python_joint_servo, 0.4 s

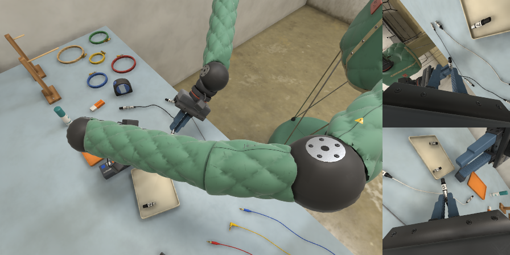R joints 91 -4 -104 87 -134 47 9, 757 431 897, 52 54 -67, 77 5 64, 9. L joints 98 51 -114 65 140 -111 96, 793 497 934, -65 -45 -62, 76 -30 -58, 25. Torso joints 611. Camera 604 818 1527, 13 -53 -84, -98 -19 -3
right.servo_j([1.596, -0.066, -1.816, 1.525, -2.339, 0.828, 0.162])
right.gripper.move(0.009)
left.servo_j([1.704, 0.898, -1.996, 1.141, 2.437, -1.944, 1.670])
left.gripper.move(0.025)
torso.move(0.611)

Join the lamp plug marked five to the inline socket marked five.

right.servo_j([1.607, -0.036, -1.825, 1.473, -1.859, 0.723, -0.240])
right.gripper.move(0.000)
left.servo_j([1.760, 0.850, -2.117, 1.145, 2.386, -1.998, 1.337])
torso.move(0.613)
